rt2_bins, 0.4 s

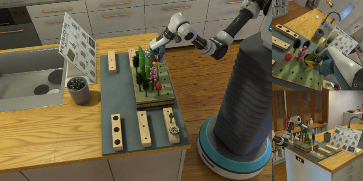R 597 -260 233, 3 6 -100, 86 -51 0, 0, tips 15 40 124, 16 54 125, 6 45 63, -10 43 56, -22 42 51. Base. Camera 1148 525 1054, -31 -60 -74, -85 52 -6

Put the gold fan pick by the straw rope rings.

0 128 128 126 128 128 128 255 128 128 128 128 128 128 128 128 128 128 128 128 128 128 128 128 128 128
